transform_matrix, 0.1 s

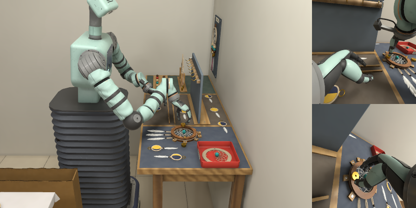R 484 -132 60, 2 -1 -100, 79 -61 2, 34, tips 13 16 104, 20 62 105, 6 63 105. L 366 16 79, 18 -72 -67, -97 -25 0, 20, tips 13 -17 105, 13 -62 105, 5 -36 62. Base. Camera 345 -1509 798, 0 91 -42, 100 0 0
right matrix: 0.612 0.791 0.016 0.484 0.791 -0.612 -0.007 -0.132 0.004 0.017 -1.000 0.060; gripper: 0.034; thumb: 0.013 0.016 0.104; index: 0.020 0.062 0.105; middle: 0.006 0.063 0.105
left matrix: 0.166 -0.969 0.185 0.366 -0.647 -0.248 -0.721 0.016 0.744 0.000 -0.668 0.079; gripper: 0.020; thumb: 0.013 -0.017 0.105; index: 0.013 -0.062 0.105; middle: 0.005 -0.036 0.062
base: 0.000 0.000 0.000

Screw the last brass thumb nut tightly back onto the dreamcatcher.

right matrix: 0.221 0.975 0.008 0.482 0.975 -0.221 0.000 -0.150 0.002 0.007 -1.000 0.062; thumb: 0.012 0.015 0.104
left matrix: 0.166 -0.969 0.185 0.367 -0.650 -0.248 -0.719 0.015 0.742 -0.001 -0.670 0.079; index: 0.012 -0.062 0.105
